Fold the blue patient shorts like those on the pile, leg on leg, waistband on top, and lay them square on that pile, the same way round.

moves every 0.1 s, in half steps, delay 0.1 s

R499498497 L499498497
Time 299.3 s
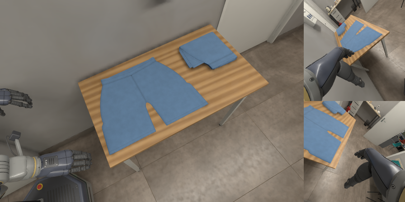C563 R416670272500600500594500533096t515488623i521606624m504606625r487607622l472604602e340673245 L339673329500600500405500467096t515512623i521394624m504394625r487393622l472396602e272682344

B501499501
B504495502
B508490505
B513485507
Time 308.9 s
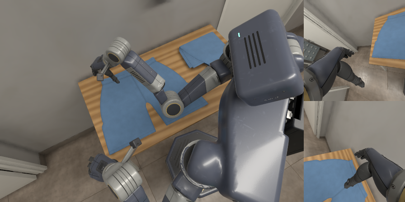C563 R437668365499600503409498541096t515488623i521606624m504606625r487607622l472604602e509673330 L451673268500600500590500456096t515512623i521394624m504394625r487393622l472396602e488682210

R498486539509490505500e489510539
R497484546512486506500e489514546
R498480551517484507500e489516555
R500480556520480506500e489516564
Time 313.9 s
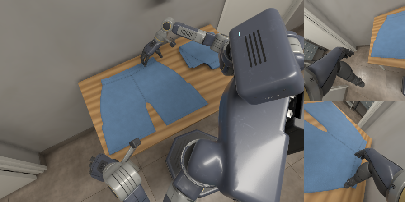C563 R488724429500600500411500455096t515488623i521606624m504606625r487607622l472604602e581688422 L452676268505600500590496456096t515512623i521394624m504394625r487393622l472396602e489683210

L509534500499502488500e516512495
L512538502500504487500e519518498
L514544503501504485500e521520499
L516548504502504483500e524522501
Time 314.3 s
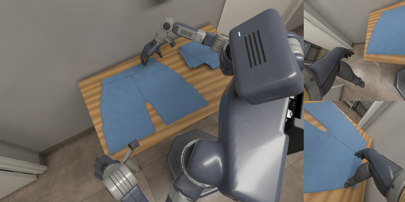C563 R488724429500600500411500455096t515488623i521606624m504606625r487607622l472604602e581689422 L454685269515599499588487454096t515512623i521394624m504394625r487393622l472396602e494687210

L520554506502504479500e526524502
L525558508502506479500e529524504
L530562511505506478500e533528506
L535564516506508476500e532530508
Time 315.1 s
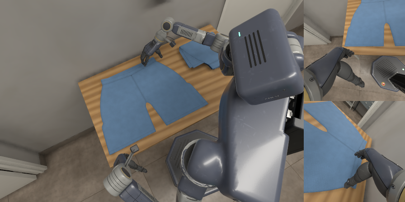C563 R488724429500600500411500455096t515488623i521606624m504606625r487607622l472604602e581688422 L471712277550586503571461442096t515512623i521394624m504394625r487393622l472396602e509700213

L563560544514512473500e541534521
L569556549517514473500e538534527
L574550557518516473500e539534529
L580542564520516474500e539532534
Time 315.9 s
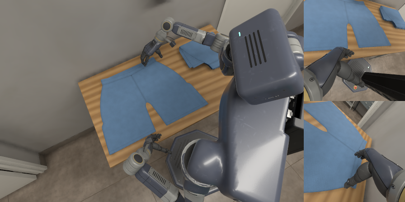C563 R488724429500600500411500455096t515488623i521606624m504606625r487607622l472604602e581689422 L505729305581558507536461415096t515512623i521394624m504394625r487393622l472396602e525714228

L585490587532520483500e528528555
L585480589532522485500e523526559
L585470589533522488500e518522561
L583460588534522491500e514520564
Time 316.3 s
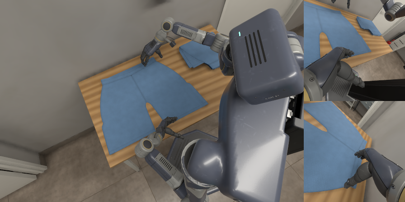C563 R488724429500600500411500455096t515488623i521606624m504606625r487607622l472604602e581689422 L523725325588546506517480404096t515512623i521394624m504394625r487393622l472396602e530719241

L579452582535522493500e509518565
L577444578535522498500e502514566
R501498498 L573438572536524501500e496510568
L570436565535524502500
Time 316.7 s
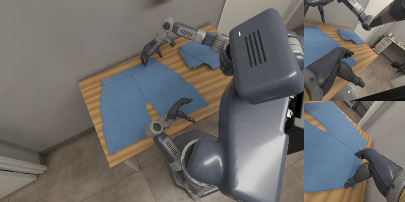C563 R488724429500600500411500455096t515488623i521606624m504606625r487607622l472604602e581689422 L540713343590543501498505400096t515512623i521394624m504394625r487393622l472396602e531723256

L568436560534522504500
L566436550534522509500e479502566
L561438543532522512500e472498562
L556444536533520515500e468494562
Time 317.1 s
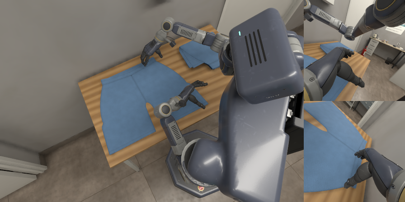C563 R488724429500600500411500455096t515488623i521606624m504606625r487607622l472604602e581689422 L554700355587549497480529406096t515512623i521394624m504394625r487393622l472396602e526723271

L557452529532522517500e467490559
L552460522528520519500e462488557
L547468518526518520500e457484552
L543478513525518522500e455480549
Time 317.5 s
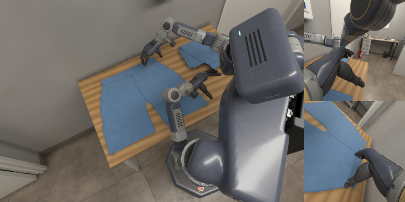C563 R488724429500600500411500455096t515488623i521606624m504606625r487607622l472604602e581689422 L565691361578562495460544419096t515512623i521394624m504394625r487393622l472396602e518720284

L537488510523518525500e454476546
L530498507520516526500e453474543
L525508504517516527500e451474538
L521516502516514526500e451472533
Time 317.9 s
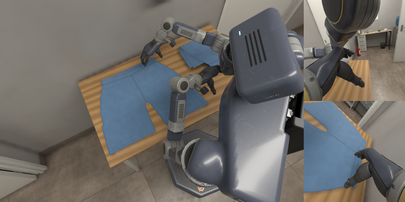C563 R488724429500600500411500455096t515488623i521606624m504606625r487607622l472604602e581689422 L571692364563577496441545433096t515512623i521394624m504394625r487393622l472396602e508715293

L514522503515512528500e451468529
L506530501512512529500e451466524
L500534500510512528500e453466521
L494538499509510527500e455468517
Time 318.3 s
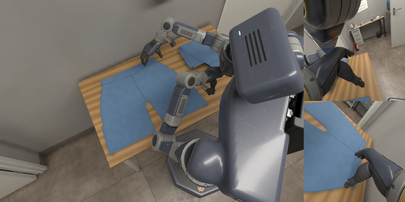C563 R488724429500600500411500455096t515488623i521606624m504606625r487607622l472604602e581689422 L572698365545589499426536443096t515512623i521394624m504394625r487393622l472396602e497708298

L488540498507510526500e457468514
L483542498505508525500e459466510
L480542499505508525500e461466509
L477542497504506522500e465470507
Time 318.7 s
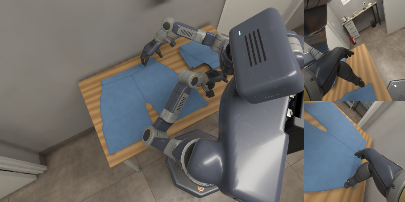C563 R488724429500600500411500455096t515488623i521606624m504606625r487607622l472604602e581689422 L568708365527596500417523450096t515512623i521394624m504394625r487393622l472396602e488700301

L475540496502504522500e469472504
L473538495501504521500e471472503
L473534495500504518500e474474502
L475532496501504516500e477476501
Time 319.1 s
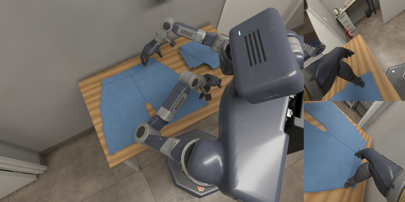C563 R488724429500600500411500455096t515488623i521606624m504606625r487607622l472604602e581689422 L561717365512599500413511452096t515512623i521394624m504394625r487393622l472396602e482695301

L478528495500504513500e481480502
L478522495501502512500e485482499
L480518494500502509500e487484500
L487514495500502509500e490488502
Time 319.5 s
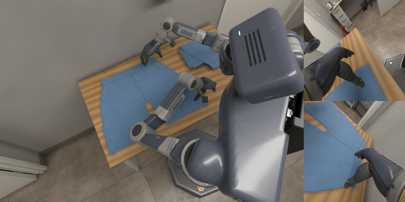C563 R488724429500600500411500455096t515488623i521606624m504606625r487607622l472604602e581689422 L556722364503600500411503454096t515512623i521394624m504394625r487393622l472396602e478691301

L490510497e495494502
L495504497e496494500
Le498498499
hold
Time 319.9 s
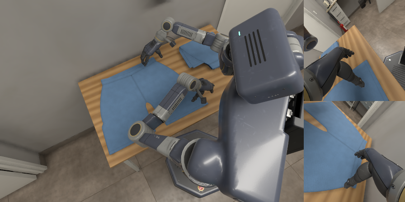C563 R488724429500600500411500455096t515488623i521606624m504606625r487607622l472604602e581689422 L554724364501600500411500455096t515512623i521394624m504394625r487393622l472396602e477689301

L502500496
hold
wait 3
L500498496
hold
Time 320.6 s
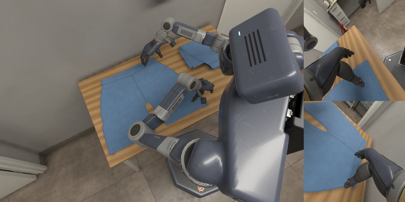C563 R488724429500600500411500455096t515488623i521606624m504606625r487607622l472604602e581689422 L554724364501600500411501455096t515512623i521394624m504394625r487393622l472396602e477690301

L502498496
hold
hold
R499506506t500507501i500493501m500492500r500493500l500495503 L502504496499500502500t500493501i500507501m500508500r500508500l500505503
R497514514499500502500t500512501i500488501m500488500r500488500l500491505 L502512496t500489501i500512501m500512500r500512500l500509505
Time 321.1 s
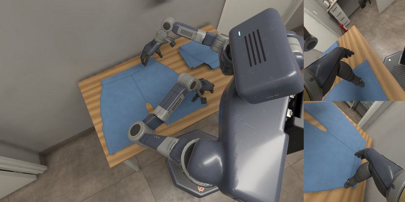C563 R488725430500600500411500455096t515489623i521604625m504605625r487605622l472604603e581689422 L555724363500600500411500455096t515511623i521396625m504395625r487395622l472396603e477690301

R495520518t500508501i500493501m500489500r500489500 L503516499t500492501i500507501m500511500r500511500
R495522522t500505500i500495500m500495500r500495500l500496502 L503518499t500494500i500505500m500505500r500505500l500504502
R494524524499500502500t500505501r500498500l501498501 L504520497t500494501i500503500r500502500l501502501
R493524526t500517501i500491501m500497500 L504522497t500482501i500510501m500504500
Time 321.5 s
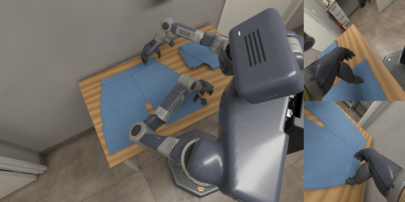C563 R486730435499600499411499455080t515499624i521594626m504595625r488595622l472596607e579690421 L555728364500600499411500455080t515500624i521406626m504406625r488405622l472404607e478692300

R494524524499500502500t500505500i500499500m500498500 L504522497501500503500t500495500i500501500m500502500
R494524524t500513500i500494501m500495500 L504524497t500504499m500501500
R493524521501500503500t500491499i500503499m500501500 L505526498i500496499m500499500
R494520520501502503500 L504524497
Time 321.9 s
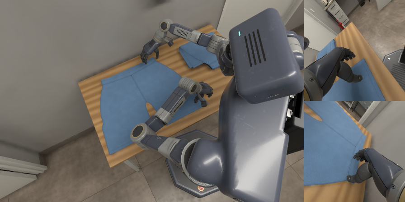C563 R484735441498600498411497455065t515510625i521589626m504591625r488594622l473595607e575690421 L556734364499600499411499455075t515498624i521408626m504407625r488406622l473405607e479694300

R495518518499502502500 L504522497t500502500
R496516516499500502500 L503522499
R495512513 L503520499499502502500
R497510510501500503500 L504518497
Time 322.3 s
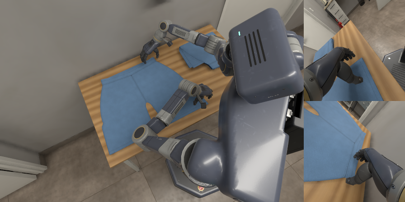C563 R483739445497600497411496455078t515500624i521593625m504593625r488594622l473595607e572690421 L556739364498600499411498455078t515500624i521407625m504407625r488406622l473405607e480696299

R498508508 L504516497
R500506504499500502500 L504512497
R499500502 L504506497
hold
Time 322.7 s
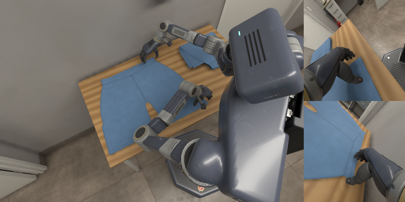C563 R483741447495600497411494455078t515500624i521593625m504594625r488594622l473595607e571690421 L557742364498600499410498455078t515500624i521407625m504407625r488406622l473405607e481697299

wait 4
R500498496
hold
hold
R502498496
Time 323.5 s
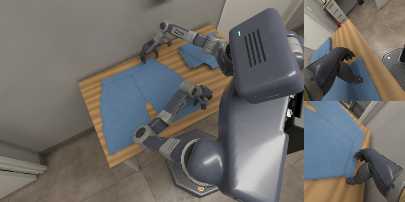C563 R482741446495600497411494455078t515500624i521593625m504594625r488594622l473595607e571690421 L557742364498600499410498455078t515500624i521407625m504407625r488406622l473405607e481697299

hold
L499500497
R501502498e498494504 L499502497
R501504498 L501506498
R501506498 L501508498
R502508496 L501508498
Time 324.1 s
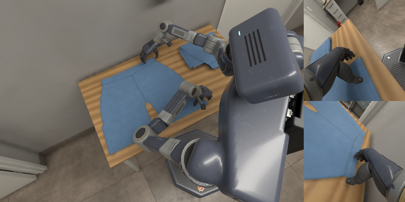C563 R483742446495600497411494455078t515500624i521593625m504594625r488594622l473595607e571690421 L557742364498600499410498455078t515500624i521407625m504407625r488406622l473405607e482697298

R502508496501500498500 L501508498
R501508498 L502510496
R499508497 L502508496e497498501
R499506497 L499506497
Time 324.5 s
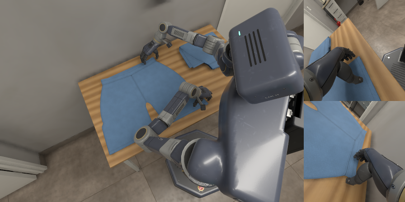C563 R483744446496600497411495455078t515500624i521593625m504594625r488594622l473595607e570691421 L557745364498600499410498455078t515500624i521407625m504407625r488406622l473405607e482697298

R501502498
L501500498
hold
hold
L501500498
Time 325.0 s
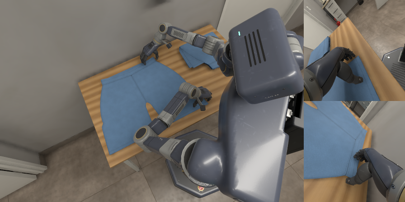C563 R483745446496600497411495455078t515500624i521593625m504594625r488594622l473595607e570691421 L557745364498600499410498455078t515500624i521407625m504407625r488406622l473405607e482697298

R502500496 L501502498
R502502496 L502504496
R501502498
hold
L499500497
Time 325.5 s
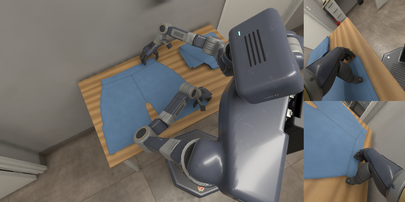C563 R483746446496600497411495455078t515500624i521593625m504594625r488594622l473595607e570691421 L557746364498600499410498455078t515500624i521407625m504407625r488406622l473405607e482698298

hold
hold
R502500496 L501500498
L501502498
R501502498 L501502498
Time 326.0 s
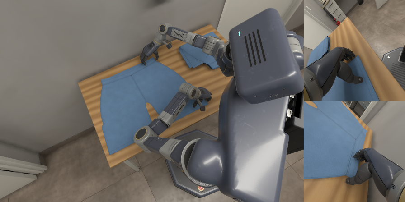C563 R483746446496600497411495455078t515500624i521593625m504594625r488594622l473595607e570691420 L557746364498600499410498455078t515500624i521407625m504407625r488406622l473405607e482698298

R501502498 L501502498
Lm500499500
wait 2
R497502496t500509500i500491500m500492500r500492500l500493502 L497502496t500492500i500509500m500508500r500508500l500507502
R496502495t500513500i500487500m500488500r500488500l500489502 L496502495t500488500i500513500m500512500r500512500l500511502
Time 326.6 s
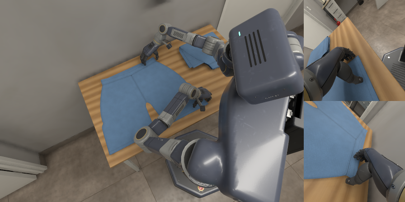C563 R483746446496600497411495455078t515500624i521593625m504593625r488594622l473595607e570691420 L557746364498600499410498455078t515500624i521407625m504407625r488406622l473405607e482698297

R497502494i500487500m500488500r500488500l500492501 L494502495t500488500i500512500r500512500l500508501
R497502494501500498500t500512500i500495500m500490500r500495500l500495500 L494502495t500489500i500505500m500506500r500505500l500505500
R494502495t500505500i500496500m500495500r500495500l500496500 L497502494t500496500i500505500m500505500r500505500l500504500
R494502495t500504500m500496500 L497502494t500497500
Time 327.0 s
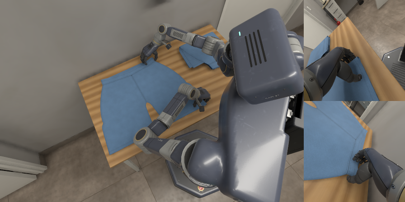C563 R481746446497600498411496455054t515512624i521580625m504581625r488582622l473584609e569691421 L555746363498600499411498455055t515489624i521418625m504419625r488418622l473416609e481698296

R496502495t500499500i500499500m500499500r500495500l500496500 L497502494t500497500l500503500
R496502495t501518498i500492499m500496499r500494500l500494500 L495502493t501493500i500504500r500506500l500505500
R496504495t502535492i499483497m500491498 L494502495t502475495i500513498m500506499l500505500
R494504495t503542487i499479495m500488497r500496500l500496500 L494504495t504461488i499522495m500511497r500506500l500505500
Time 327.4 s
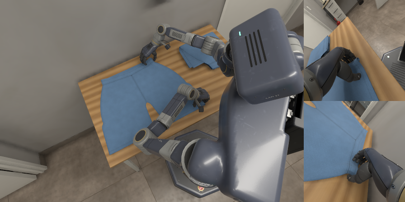C563 R480746445497600498411496455042t516519624i521575625m504577625r488576622l473578609e568691421 L554746363498600499411498455047t514484624i521422625m504422625r488423622l473422609e481698295

R496502495503500499500t502525492i500484497m500489499r500493500l500494500 L497502494t504469491i499518496m500511498r500505500l500505500
R497500496t500504500i500492499m500493500r500491500l500491500 L498500495t502489497i500508499m500508499r500508500l500508500
Rt498492505i500497501m500497502r500491500l500491500 Lt501505504i500501502m500505501r500509500l500509500
Rt498491505m500497501r500492500l500492500 Lt500509505i501500502r500508500l500508500
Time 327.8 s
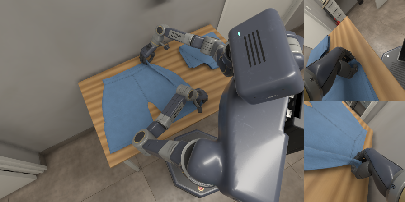C563 R479746445497600499411497455004t518545618i521562623m504566623r488567622l473569609e568691420 L553747362498600499411498455006t516457618i520438623m504432624r488431622l473429609e480698294

Rt498491504r500494500l500494500 Lt500508504m500503501r500506500l500506500
Rt499494502i500499501r500495500l500495500 L499500497t500505502m500503501r500505500l500505500
Lt500504501r500504500l500504500
Rt500497501i500501501m500499501r500498500 Lt500504501r500504500l500503500
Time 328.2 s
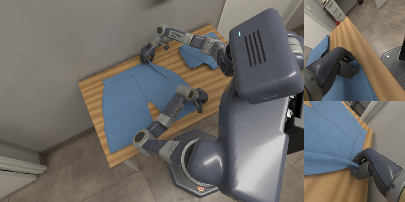C563 R479746445497600499411497455013t516534623i520560624m504564624r488560622l472562609e568691420 L553747362498600499410498456012t516464622i521439624m504436625r488439622l472437609e480698294

Rl500499500 Ll500502500
Rt500498501r500499500l500499500 Lt500504501i500500501
Rr500499500l500498500
Rt500502500i500499500m500498500 Lt500501501i500501500m500501500l500501500
R501504498t501516495i500492498m500494499r500499500 Lt501486496i499508497m500505498r500501500
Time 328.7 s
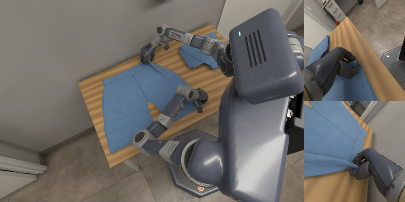C563 R479746445497600499411497455016t515531624i520561625m504564625r488558622l472559609e568691420 L553746362498600499410498456015t516467623i521439625m504437625r488442622l472440609e480698294

Rt503530487i500484495m500490497r500499500 Lt503471488i499516494m500509497
Rt505539479i499479491m500487495r500498500l500499500 Lt505462479i499521491m500512495l500501500
R502502496i499479490r500498500l500498500 Lt505468481m500510496r500502500l500502500
Rm501488495r500498500 L499500497i499520491m501510496
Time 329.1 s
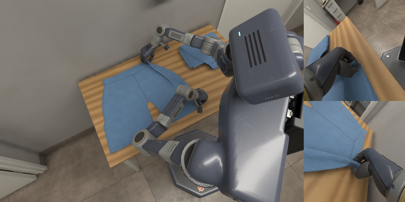C563 R479746444497600499411497455002t515542621i518558624m504560624r488556622l472558609e568691420 L553747362498600499410498455000t516458621i522443624m504442623r488443622l472441609e480698294

Ri502477490m501488495r500498500l500498500 Lt505469481r500503500l500502500
Rt506532481i501476490m501487495r500498500l500498500 Li498521491m501511496l500502500
R499504497r500498500 L499500497i502522491r500502500l500502500
Rt504533480i498475489m501486494r500498500l500498500 Lt506468481m500512495r500502500l501502500
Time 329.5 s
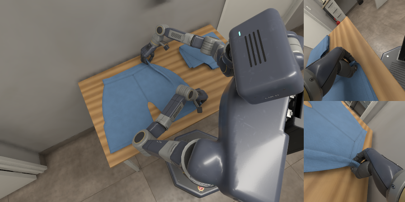C563 R479746445497600499411497455002t517542621i522558625m504559625r488554622l472556609e567691420 L553747362498600499410498456000t515457621i521443624m505443624r488445622l472444609e480698294

R499504497t505534480m501486494r500498500 L499500497i498523490r500503500l501502500
R499504497i499475488l500498500 L497500496t506467480m500512495l500502500
R499504497m500486494 Lt506466480i499524489l500502500
Rt505535479i500474488r500499500 Lm501513495r500502499l500502500
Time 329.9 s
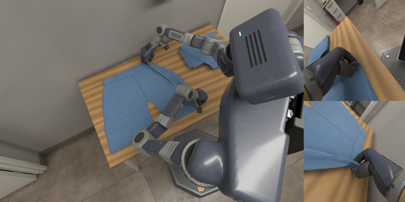C563 R479746444497600499411497455002t516542622i520558625m504559625r488552622l472554609e567691420 L552747362498600499410498455000t515458621i520444625m504444624r487448622l472446609e480698294

R499504497m501485494 Lt506465479
Rr500499500 Li498524488m501513494
Ri499473488l500499500 Lt505464478r500502500l500501500
Rm500485493r500499500
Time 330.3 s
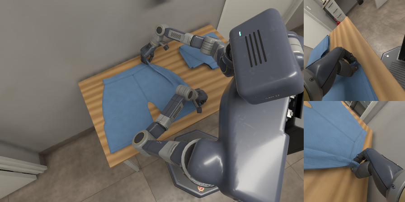C563 R478746444497600499411497455002t516542622i520558626m505558626r488551622l472553609e567691421 L552746362498600499410498455000t516457622i521444625m504444625r487449622l472447609e480698294

Rt505536478 Li499525488
Rt505537478r500499500
R502504496l501499500 L499500497
R500498496m500485493 L497490496m501514494l500501500
R500492496499500497500i497473487r500499500 L497478496i499526488
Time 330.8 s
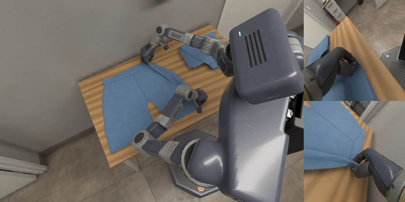C563 R478745444497600499411497455002t517541622i522558626m505558626r488550622l473552609e567691421 L552746362498600499410498456000t515457622i521444625m504444625r487450622l472448609e479698294

R498486495 L496470495
R496480495t504538477m500484492 L495468493t506463477r500502499
R496476495 L493464492i499526487m502514493l500501500
R495476493l500499500 L490460493501500498500t506462477e485484499
